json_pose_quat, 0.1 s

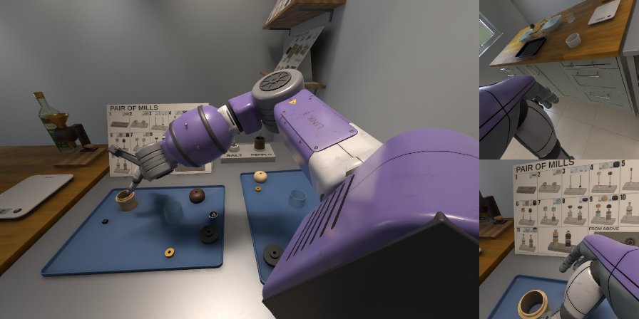R 661 -212 1002, 50 40 -77, 63 -78 0, 46, tips 15 5 124, 15 88 125, 7 43 74, -10 41 66. L 328 498 1136, 0 0 -100, -100 0 0, 96, tips 15 12 123, 21 -106 124, 4 -106 125, -13 -107 122. Base. Head -52 31. Camera 141 -70 1342, 53 -67 -51, -78 -62 0
{"right": {"position": [0.661, -0.212, 1.002], "rotation": [0.113, -0.886, -0.314, -0.322], "gripper": 0.046, "thumb": [0.015, 0.005, 0.124], "index": [0.015, 0.088, 0.125], "middle": [0.007, 0.043, 0.074], "ring": [-0.010, 0.041, 0.066]}, "left": {"position": [0.328, 0.498, 1.136], "rotation": [0.001, 0.707, -0.707, 0.000], "gripper": 0.096, "thumb": [0.015, 0.012, 0.123], "index": [0.021, -0.106, 0.124], "middle": [0.004, -0.106, 0.125], "ring": [-0.013, -0.107, 0.122]}, "base": [0.000, 0.000, 0.000], "head": [-0.900, 0.539]}

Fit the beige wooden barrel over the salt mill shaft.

{"right": {"position": [0.670, -0.199, 0.990], "rotation": [0.114, -0.884, -0.315, -0.326], "thumb": [0.015, 0.006, 0.124], "index": [0.015, 0.089, 0.125], "middle": [0.007, 0.044, 0.073], "ring": [-0.010, 0.041, 0.065]}, "left": {"rotation": [0.001, 0.707, -0.707, 0.001]}, "head": [-0.898, 0.539]}
